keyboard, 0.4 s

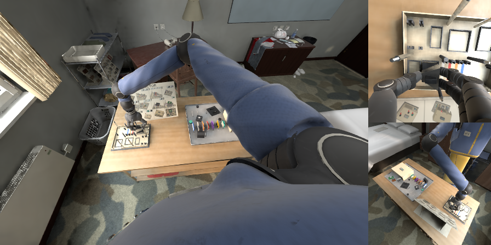R -355 791 548, -2 100 0, -99 -2 -11, 35, tips 0 -29 176, 15 28 178, -15 28 178. Base. Head -26 53. Camera 1649, 0 80 60, 100 0 0

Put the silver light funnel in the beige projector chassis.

> a2 f5 j1 x15
